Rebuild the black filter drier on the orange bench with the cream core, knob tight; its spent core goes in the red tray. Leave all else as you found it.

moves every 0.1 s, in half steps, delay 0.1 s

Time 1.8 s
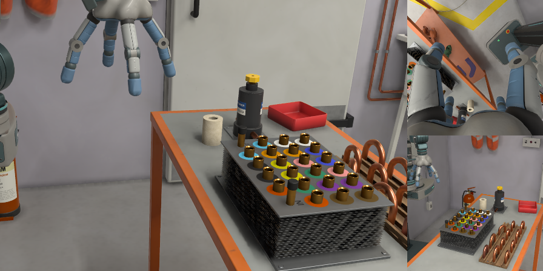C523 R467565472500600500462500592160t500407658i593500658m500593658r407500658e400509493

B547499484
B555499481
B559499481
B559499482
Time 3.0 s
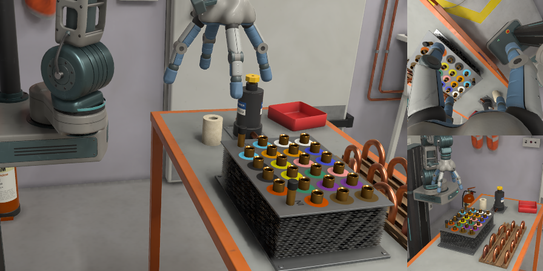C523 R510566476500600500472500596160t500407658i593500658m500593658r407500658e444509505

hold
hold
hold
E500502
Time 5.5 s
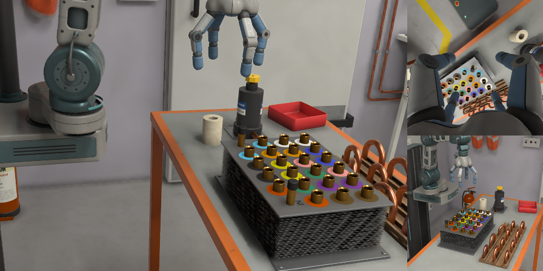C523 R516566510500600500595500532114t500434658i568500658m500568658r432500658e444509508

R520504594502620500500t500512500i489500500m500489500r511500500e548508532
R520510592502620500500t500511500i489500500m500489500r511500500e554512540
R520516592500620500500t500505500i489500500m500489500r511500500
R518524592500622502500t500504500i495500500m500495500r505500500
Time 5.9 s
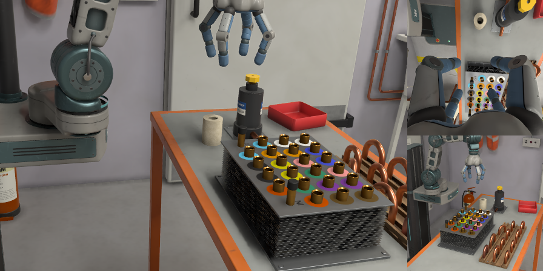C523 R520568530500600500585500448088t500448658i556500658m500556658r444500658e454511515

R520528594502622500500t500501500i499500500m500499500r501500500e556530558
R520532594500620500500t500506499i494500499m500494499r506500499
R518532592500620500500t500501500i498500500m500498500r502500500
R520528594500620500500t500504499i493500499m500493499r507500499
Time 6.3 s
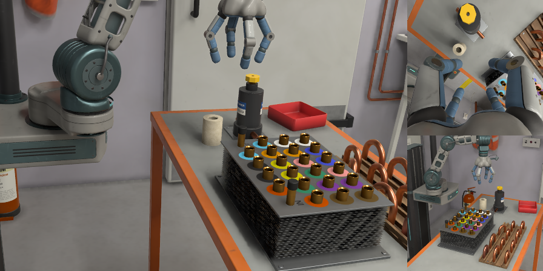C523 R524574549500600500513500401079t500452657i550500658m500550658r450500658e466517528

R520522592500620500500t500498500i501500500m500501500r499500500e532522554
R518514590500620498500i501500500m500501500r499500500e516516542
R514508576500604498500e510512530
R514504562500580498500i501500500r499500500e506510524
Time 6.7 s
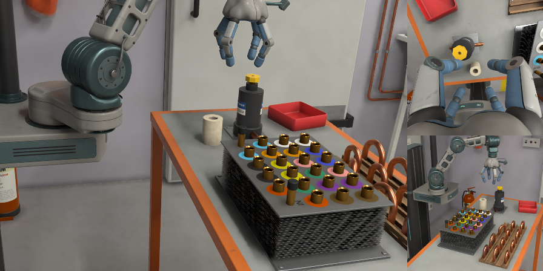C523 R528578568500600499433499426079t500451657i549500657m500549657r451500657e474521540

R510500540502554498500e508506520
R506498522502532498500e508506516
R502498510502514500500e504502506
hold
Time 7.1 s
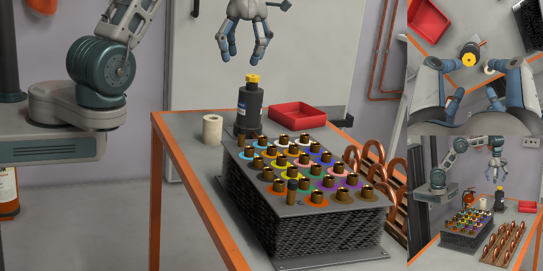C523 R530579576500600500411500454080t500451657i549500657m500549657r451500657e476522545

R500500498500500500500
hold
hold
R502498500
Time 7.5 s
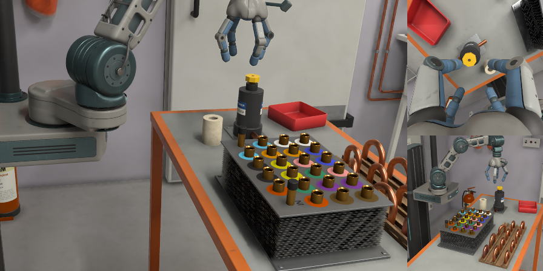C523 R530579576500600500411500454080t500451657i549500657m500549657r451500657e476522546

R506498496
R514500492496496500500
R524502488494492498500e504490494
R532504486492490498500e504486490
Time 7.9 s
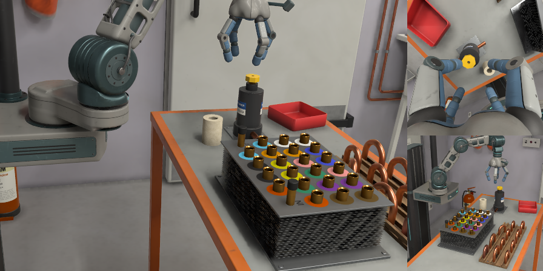C523 R532579575500600498412499453080t500451657i549500657m500549657r451500657e477522546

R534506484494488498500e506486488
R534508488494486498500e504482490
R530510494496484498500e500480488
R522512502500484498500e498480488
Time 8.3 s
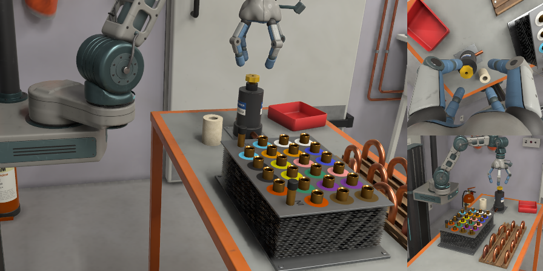C523 R539580572501600493417497445080t500451657i549500657m500549657r451500657e478518544

R512514508502484498500e494482492
R502516514506484500500e490484492
R492516518508486502500e490484494
R484514518508488504500e490488496
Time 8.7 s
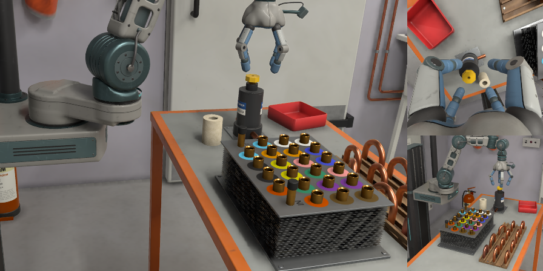C523 R541584575502600495424498435080t500451657i549500657m500549657r451500657e477515543

R484510516508492504500e490490496
R488506512506494502500
R492502506
hold
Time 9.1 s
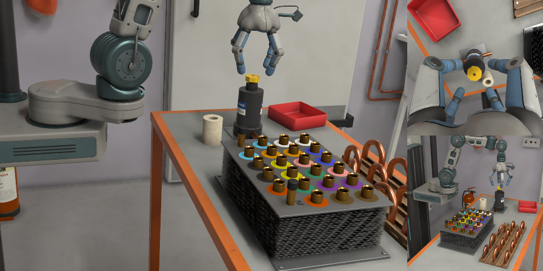C523 R538586578500600500427500431080t500451657i549500657m500549657r451500657e476513542

hold
hold
R500508500500510500500t500505500i495500500m500495500r505500500
R498514500500518500500
R498518502500520500500i495500500m500495500r505500500e496496510
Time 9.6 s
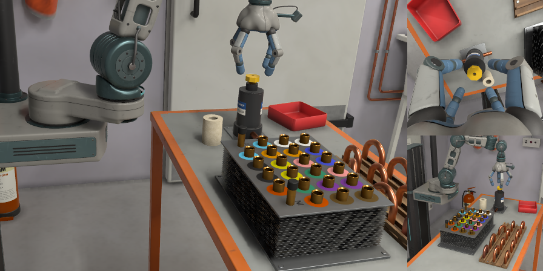C523 R537586578500600500426500433079t500451657i549500657m500549657r451500657e475512542

R498516502500520500500t500504500i495500500m500495500r505500500e490492526
R500516502500518500500t500504500i495500500m500495500r505500500e486490540
R498514502500518500500t500504500i495500500m500495500r505500500e484492544
R498512502500516500500t500504500i495500500m500495500r505500500e484494540
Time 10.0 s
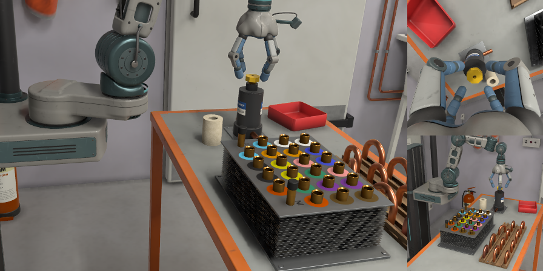C523 R537590578500600500417500444066t500457657i543500657m500543658r457500657e474511547

R498510500500514500500t500504500i495500500m500495500r505500500e488498536
R500508500498512500500t500504500i495500500m500495500r505500500e490498532
R500508500498512500500t500504500i495500500m500495500r505500500e492498528
R498506500500510500500t500504500i495500500m500495500r505500500e492500522
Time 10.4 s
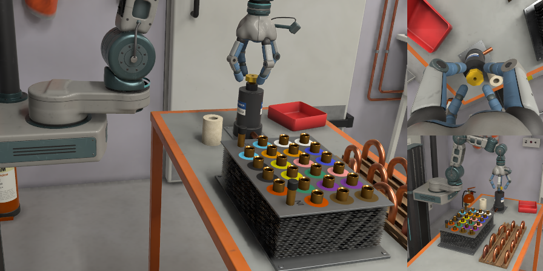C523 R537592578500600500411500454056t500462657i537500657m500537657r463500657e471510554

R500504500500508500500t500504500i495500500m500495500r505500500e494500516
R500502500t500504500i495500500m500495500r505500500e496500510
Rt500504500i495500500m500495500r505500500
Rt500504500i495500500m500495500r505500500
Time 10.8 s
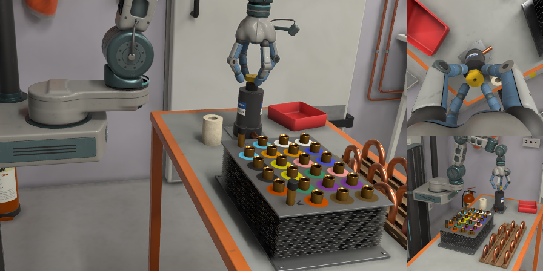C523 R537593578500600500409500459044t500467657i531500657m500531657r469500657e470510558

Rt500504500i495500500m500495500r505500500
Rt500504500i501500500m500495500r505500500
Rt500499500m500495500r505500500
Rt500501500i497500499m500499500r501500500
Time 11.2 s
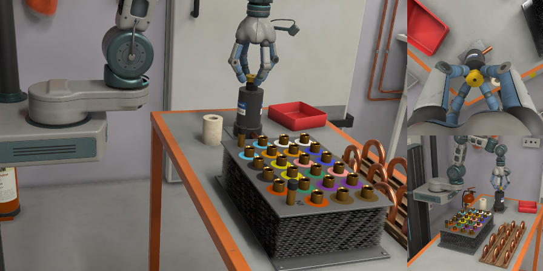C523 R537593578500600500409500459036t500471658i530500658m500526658r474500658e470510558

Rt500507497i485500495m500490495r510500495
Rt500514495i478500491m500482491r518500491
Ri479500491m500481491r519500491
Rt500512495
R500498500500492500500t500512495i480500491m500482491r518500491
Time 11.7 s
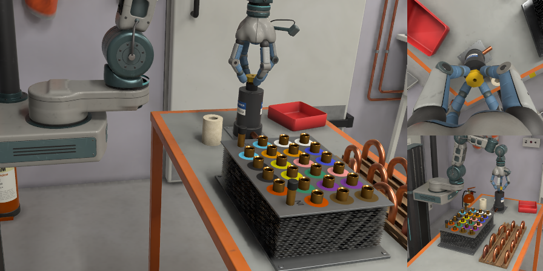C523 R537593578500600500409500459033t500472657i528500657m500524657r476500657e470510558

R500498500500476500500i479500491m500481491r519500491
R500498498500448500500i479500490m500481490
R500498498500414500500t500513494i478500490m500480490r520500490
R502498496500390500500t500514494i477500489m500479489r521500489
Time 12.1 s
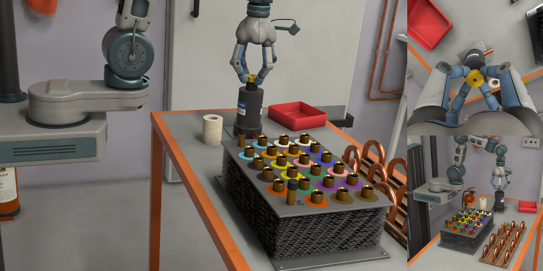C523 R537593578500600500418500442032t500472657i527500657m500524657r476500657e470510557

R502498496500382500500t500516493i474500487m500476487r524500487
R502498496502382500500t500517492i473500486m500475486r525500486
R502498498502382500500
R504498498500380500500
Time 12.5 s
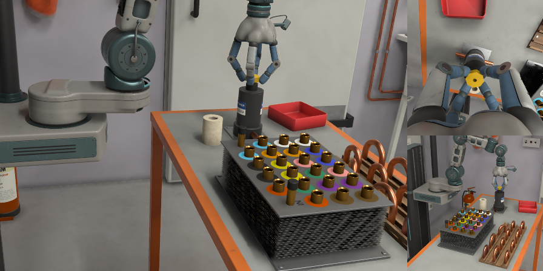C523 R537593578500600500487500401032t500473657i527500657m500524657r476500657e471510554

R504498498500380500500
R504498498500382500500e512502478
R504498500500382500500
R504498500500382500500
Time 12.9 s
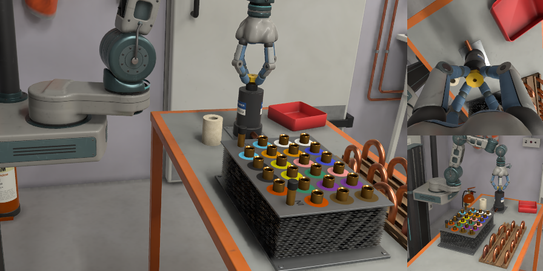C523 R538593578500600500567500426032t500473656i527500657m500524657r476500657e473511550

R504498500500382500500
R504498500500380500500
R504498502500380500500
R502498502500382500500
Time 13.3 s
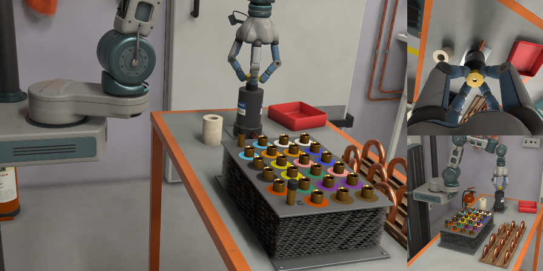C523 R538593578500600500599500514032t500473656i527500657m500524657r476500657e475512547

R502498502500382500500
R502500502500380500500
R500500502500380500500
R500498502500382500500
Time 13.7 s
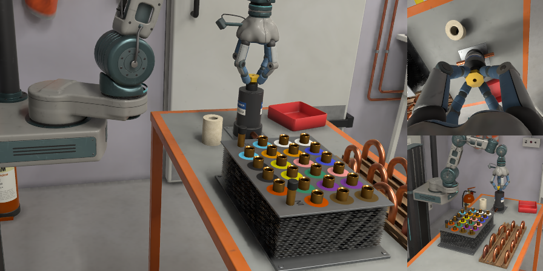C523 R538593578500600500563500578032t500473656i527500657m500524657r476500657e476512545

R500500502500382500500
R500500502500382500500
R498500502500380500500
R498500500500380498500
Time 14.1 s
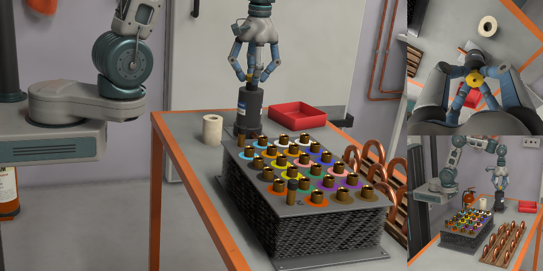C523 R538593579500600500482500598032t500473656i527500657m500524657r476500657e477513544

R498500500500380498500
R498500500500382500500
R498500498500382500500
R498500498500380500500
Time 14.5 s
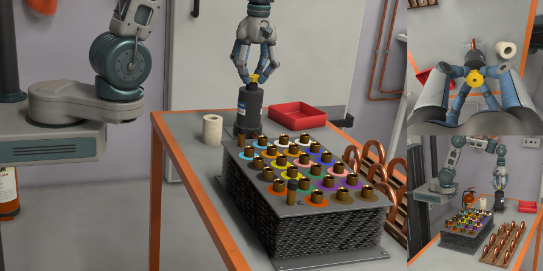C523 R537593579500600500408500540032t500473656i527500657m500524657r476500657e477513542

R498500498500380500500
R500500498500406500500
R500500498500452500500
hold
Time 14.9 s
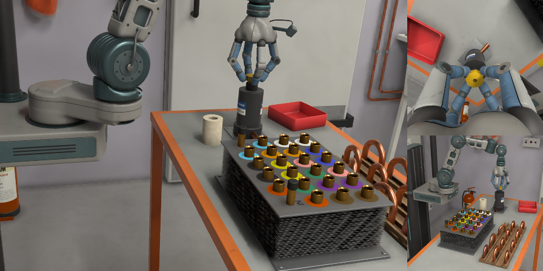C523 R537593578500600500404500472032t500473656i527500657m500524657r476500657e477514541

hold
Rt500516493i473499486m499475487r525499487
Rt500512495i479499490m499481491r519499491
R502498500502502500500t500504498i493500497m500493497r507500497
R502496500502504500500t500499500i501500500m500501500r499500500
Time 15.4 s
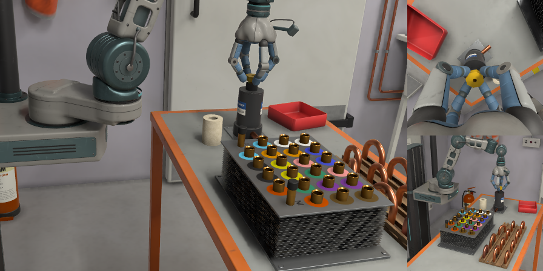C523 R537593578500600500406500467032t500473656i527500657m500524657r476500657e477514541

R504496500500508500500t500497500i503500500m500503500r497500500
R504494500500518500500t500496500i504500500m500504500r496500500e502504496
R504496500500556498500
R502498498500596498500t500499500m500501499
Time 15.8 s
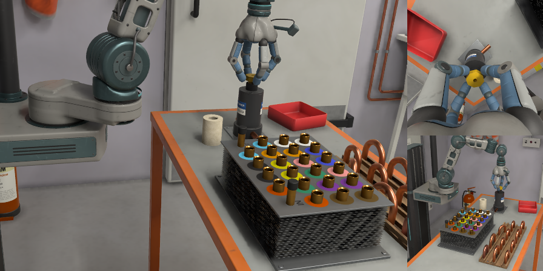C523 R537593578500600500404500473039t500470657i530500658m500528658r473500657e477514541

R500500500500616500500t500501500r500500499
R500500500500622502500t500501500i501500500m500502500r498500500
R500500500500622500500t500500501m500503500r497500500
R500500500500622500500t500499501
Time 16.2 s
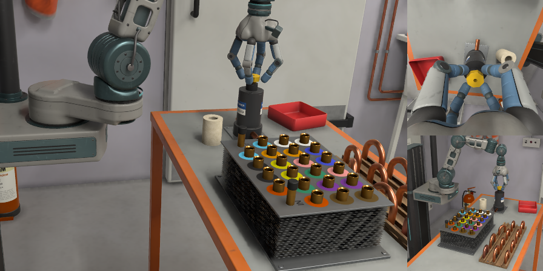C523 R538592578500600500418500557042t500469657i532500658m500530657r470500657e476513542

R500500500500622500500m500502500r498500500
R500500500500622500500t500499500
R500500500500622500500r499500500
R500500500500622502500t500499500e500500504
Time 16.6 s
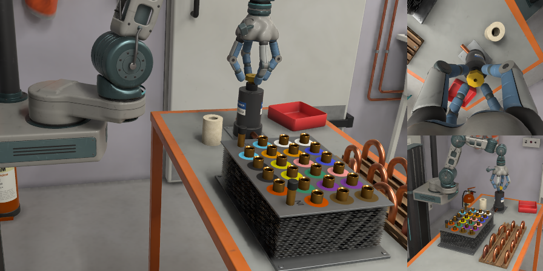C523 R538592578500600500482500598045t500468658i533500658m500532657r468500657e476512543

R500500500500622502500
R500500500500622500500m500501500
R500500502500622500500
R500500500500622500500
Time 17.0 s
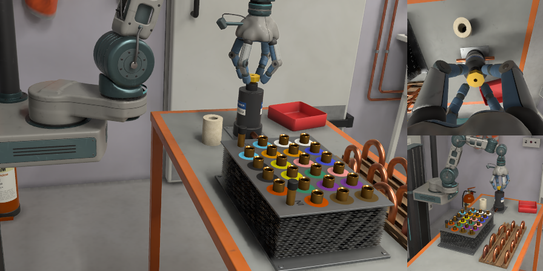C523 R538592578500600500573500569046t500467657i533500658m500533657r467500657e475512546

R500500498500622500500
R500500500500622500500
R500500500500622500500
R500500500500622500500e496498508
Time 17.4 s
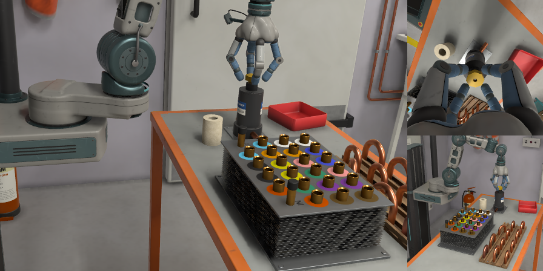C523 R538593578500600500600500498047t500467657i533500658m500533657r467500657e474511548

R498498500500622500500
R500498500500620500500
R500500500500622500500
R500502500500622500500
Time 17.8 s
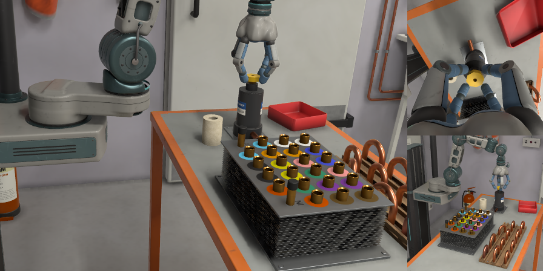C523 R538592578500600500553500415047t500467657i533500658m500533657r467500657e473511551

R500500500500622500500
R500498500500614500500
R500500500500572500500
R500500500500528500500
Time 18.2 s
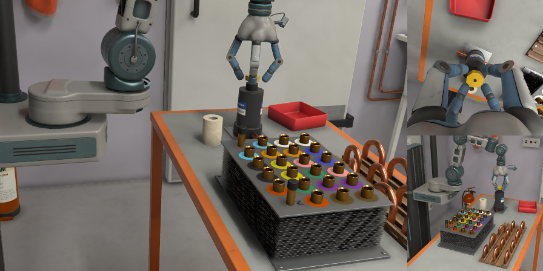C523 R538592578500600500479500402047t500467657i533500658m500533657r467500657e472511554

hold
hold
R498500500500496500500t500505500i495500500m500496500r504500500
R500500500500494500500
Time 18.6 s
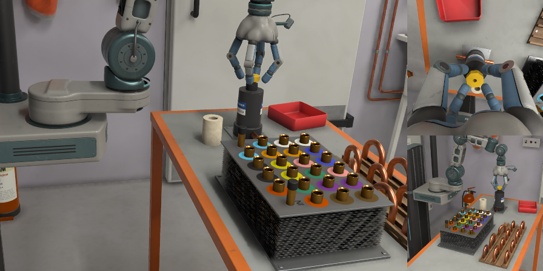C523 R538592578500600500467500405047t500467657i533500658m500533657r467500657e471511555

R500500500500492500500t500505500i495500500
R500500500500484500500t500505500i495500500m500496500r504500500
R500500500500446500500t500505500i495500500m500496500r504500500
R500500500500404500500t500503500i495500500r504500500e508500480
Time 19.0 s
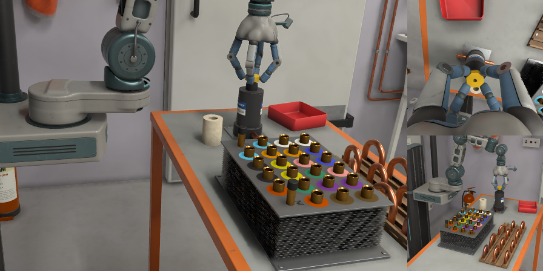C523 R538592578500600500474500403037t500473658i527500658m500529657r471500657e471511554

R500500498500382500500t500501499i499500499m500501500r500500501
R500500498500378500500t500507497i489500495m500490496r510500496
R500500500500378500500t500515493i479500489m500481491r520500490
R500500498500378500500t500519490i473500485m500474486r527500485
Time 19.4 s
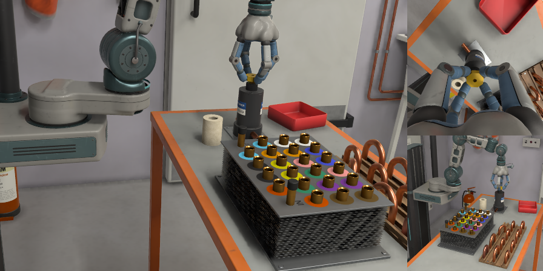C523 R538592578500600500549500413034t500474658i526500658m500527657r473500658e473511551

R500500498500378500500t500518491i474500486m500475487r526500486
R500498498500380500500
R500498498500380500500m500476488
R502498498500378500500
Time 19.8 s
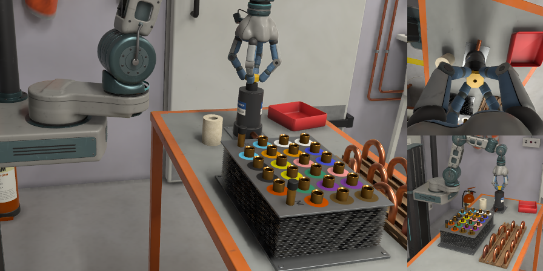C523 R537593578500600500598500483031t500476657i524500657m500526656r474500657e474511548

R502498498500378500500
R502498498500378500500
R502498500500378500500
R502498500500378500500
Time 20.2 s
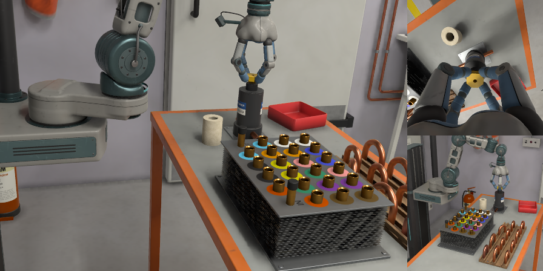C523 R537593578500600500576500565031t500476657i524500657m500526656r474500657e475512546

R502500500500378500500
R502500500500378500500
R502500500500378500500
R502500500500378500500
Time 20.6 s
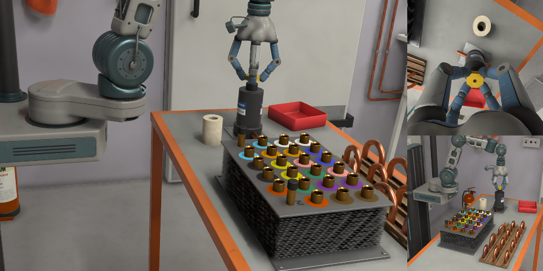C523 R537593578500600500497500600031t500476657i524500657m500526656r474500657e476512544

R502500500500378500500e506508488
R502500502500378500500
R500500502500378500500
R500500502500378500500
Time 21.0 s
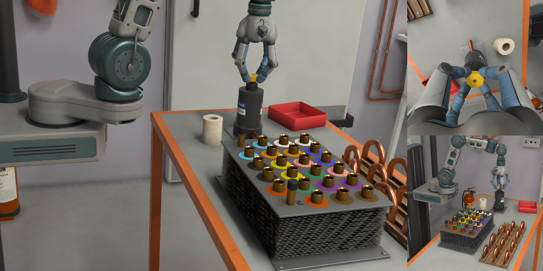C523 R538592578500600500415500552031t500476657i524500657m500526656r474500657e477514542

R500500500500378500500
R500500500502386500500
R500500500502428500500
R500500500500472500500
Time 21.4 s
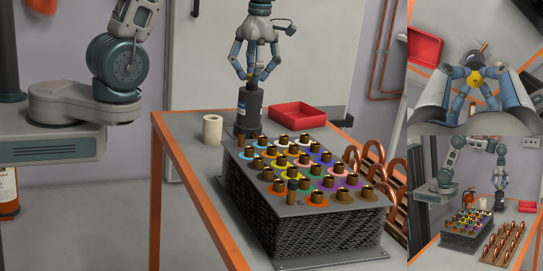C523 R538592578500600500402500480031t500476657i524500657m500526656r474500657e477514541

hold
hold
R498500500500502500500t500513494i480500490m500482491r520500490
R498500500500504500500t500504498i493500497m500494497r507500497
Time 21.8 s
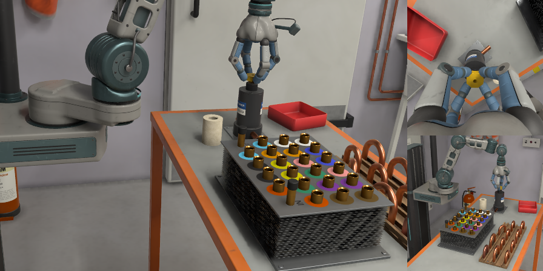C523 R538592578500600500405500468031t500476657i524500657m500526656r474500657e477514541

R498500500500506500500t500499500i501500500m500501500r499500500
R498500500500516500500t500497500i503500500m500503500r497500500
R498500500500554500500t500495500i505500500m500505500r495500500
R498500500500594500500t500494500i507500500m500507501r494500500
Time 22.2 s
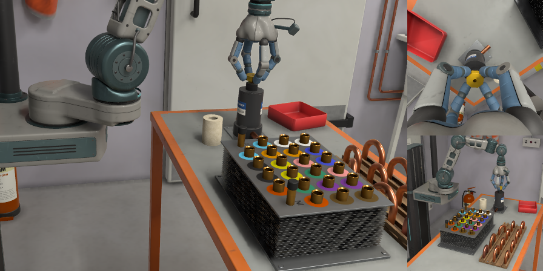C523 R538592578500600500404500473035t500473657i526500657m500527656r472500657e477514541

R500500500500616500500t500494500i507500500m500504501r496500500
R500500500500620500500t500497500i504500500
R500500500500620500500i501500500
R500500500500620500500
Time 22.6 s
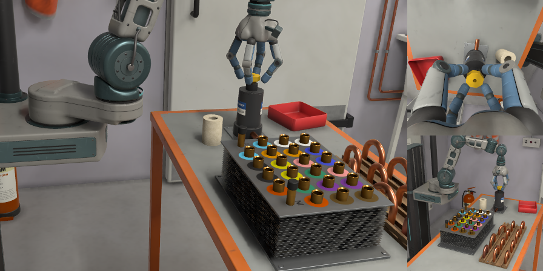C523 R537592578500600500417500556047t500467657i533500657m500533657r467500657e476513542

R500498500500620500500e500500502
R502498500500620500500
R500500500500618500500
R500500500500618500500
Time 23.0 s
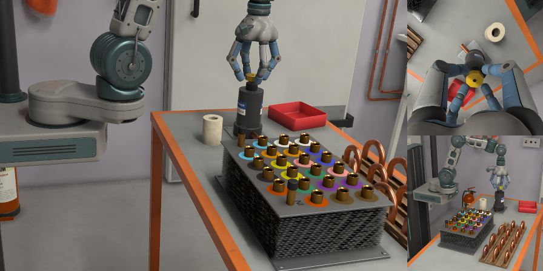C523 R537592578500600500479500598047t500467657i533500657m500533657r467500657e476513542

R500500500500620502500
R500500500500620500500
R500500500500618500500
R500500500500618500500
